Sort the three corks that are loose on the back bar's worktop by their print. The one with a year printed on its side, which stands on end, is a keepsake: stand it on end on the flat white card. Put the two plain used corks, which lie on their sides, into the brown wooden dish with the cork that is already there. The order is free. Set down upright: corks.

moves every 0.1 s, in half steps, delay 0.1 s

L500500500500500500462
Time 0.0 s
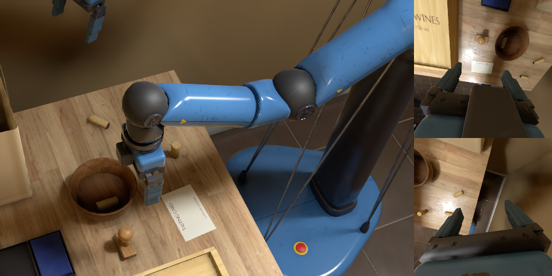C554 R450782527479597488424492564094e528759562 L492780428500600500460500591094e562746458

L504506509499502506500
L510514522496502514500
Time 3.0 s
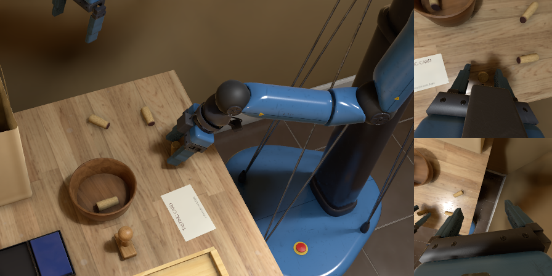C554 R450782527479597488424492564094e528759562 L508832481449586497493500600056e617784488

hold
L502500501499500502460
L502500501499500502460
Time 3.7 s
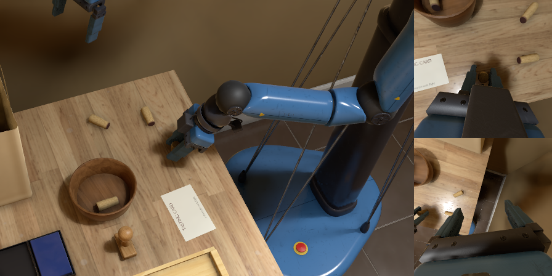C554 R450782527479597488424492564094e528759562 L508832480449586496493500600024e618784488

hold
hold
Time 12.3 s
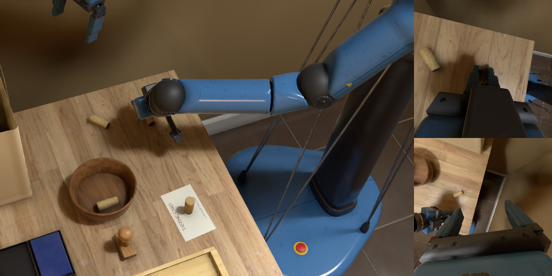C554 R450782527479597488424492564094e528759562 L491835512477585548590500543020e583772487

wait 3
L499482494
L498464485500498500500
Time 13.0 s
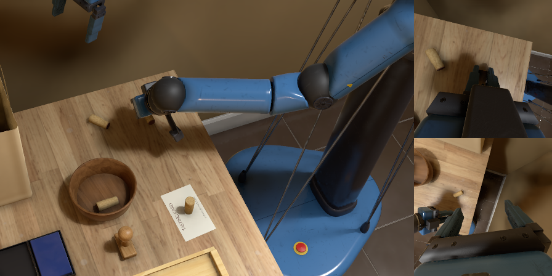C554 R450782527479597488424492564094e528759562 L490830510477585548590500544021e584772485

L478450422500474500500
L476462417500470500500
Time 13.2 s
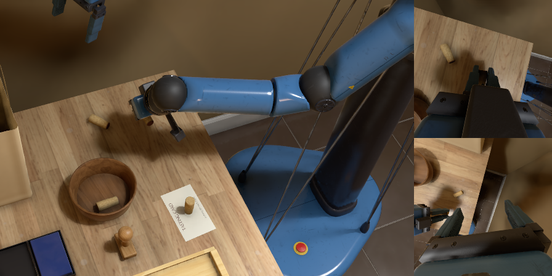C554 R450782527479597488424492564094e528759562 L488823502473585545585500552021e584772483

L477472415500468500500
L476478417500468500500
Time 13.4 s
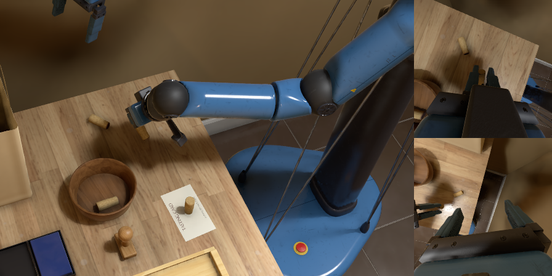C554 R450782527479597488424492564094e528759562 L486820495469585543580500559021e584772481

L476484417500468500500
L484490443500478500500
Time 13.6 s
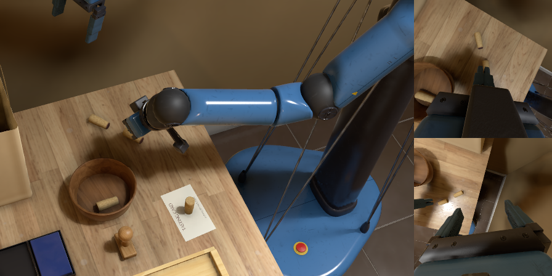C554 R450782527479597488424492564094e528759562 L483817483463585538570499571000e583771477

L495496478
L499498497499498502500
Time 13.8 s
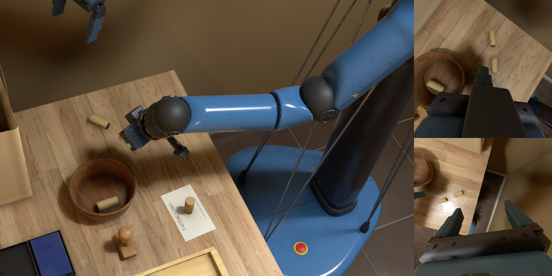C554 R450782527479597488424492564094e528759562 L481817478460585535565499576000e582771476

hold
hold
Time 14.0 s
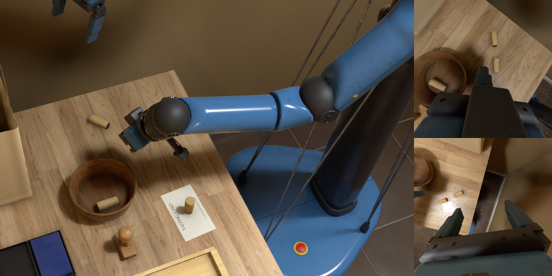C554 R450782527479597488424492564094e528759562 L481817477460585535565500576000e583771476

L513504520500492500540
L525508539500484500540
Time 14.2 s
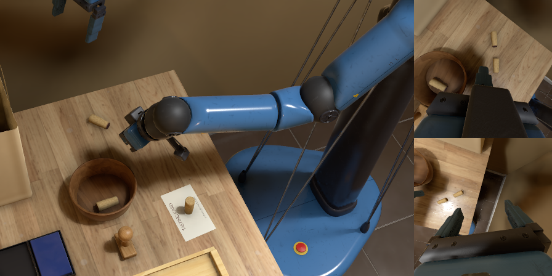C554 R450782527479597488424492564094e528759562 L482817478459585534564500577000e585772478

L530510547500482500540
L527510543500482500540
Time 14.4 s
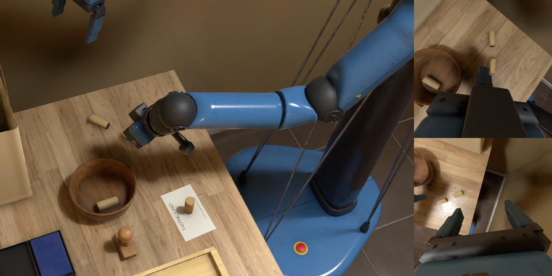C554 R450782527479597488424492564094e528759562 L485818483457585531559500581000e590775481

L519510531500486500540
L507510516500492500532
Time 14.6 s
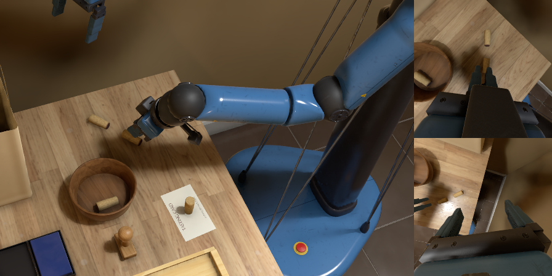C554 R450782527479597488424492564094e528759562 L487819486455585529554500584020e592776482

L500506504
hold
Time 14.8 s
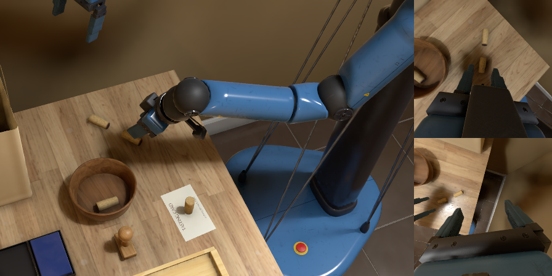C554 R450782527479597488424492564094e528759562 L488820488454585527551500586049e594777483

hold
L502498501
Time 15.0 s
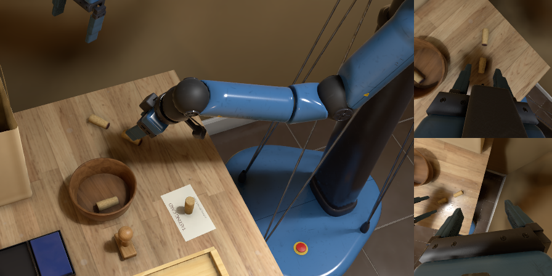C554 R450782527479597488424492564094e528759562 L488820489454585527551500586052e594777483

L501500503
L493514507
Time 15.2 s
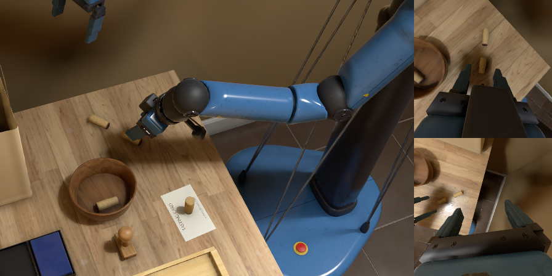C554 R450782527479597488424492564094e528759562 L488820489454585527551500586052e594777483

L484530511
L476542511
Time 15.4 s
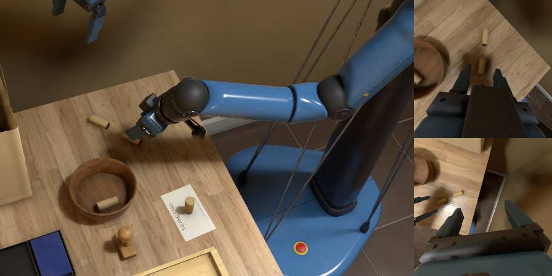C554 R450782527479597488424492564094e528759562 L487822490454585527551500586052e592777484

L473546514
L477542514
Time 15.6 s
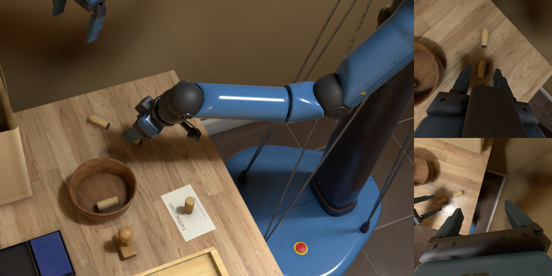C554 R450782527479597488424492564094e528759562 L484828491455585527551500586052e589775484

L484532511
L491518506
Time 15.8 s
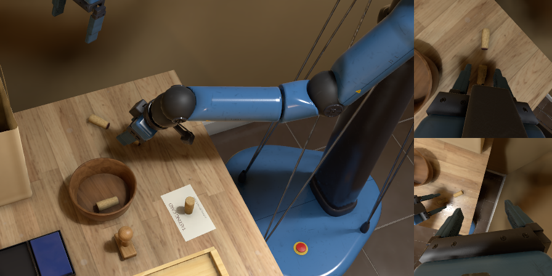C554 R450782527479597488424492564094e528759562 L482831492455585528551500586052e588774484

L495510504
L497504501
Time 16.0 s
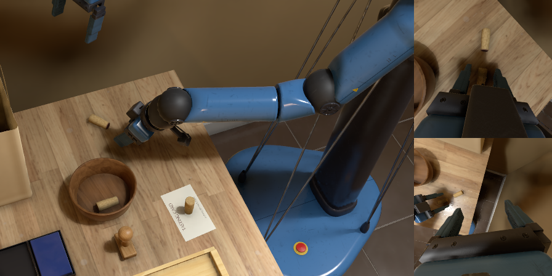C554 R450782527479597488424492564094e528759562 L481834493455585528551500586052e586774484

hold
hold
